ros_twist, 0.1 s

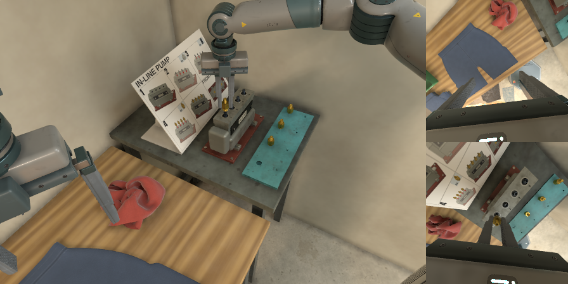R 747 -30 202, 0 0 -100, -51 -86 0, 21. L 411 438 393, 0 0 -100, 0 -100 0, 128. Base. Camera 150 325 752, 62 -31 -72, -50 -87 -5

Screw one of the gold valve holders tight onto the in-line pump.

right_twist: {linear: {x: -0.002, y: -0.008, z: -0.010}, angular: {x: 0.00, y: 0.00, z: 0.00}}
right_gripper: {position: 0.000}
left_twist: {linear: {x: 0.000, y: 0.000, z: 0.000}, angular: {x: 0.00, y: 0.00, z: 0.00}}
left_gripper: {position: 0.128}
cmd_vel: {linear: {x: 0.000, y: 0.000}, angular: {z: 0.00}}
